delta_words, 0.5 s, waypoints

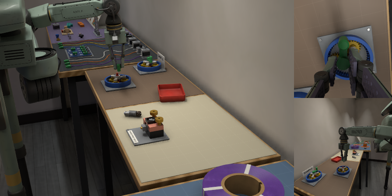R -138 483 1517, 4 100 6, -100 4 -7, 18. Base. Camera 592, -2 39 92, 100 4 0

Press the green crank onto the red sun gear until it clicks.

R left 11 down 22 away 32 tipnear 4 ccw 14 tipleft 2 close 10 B499500500
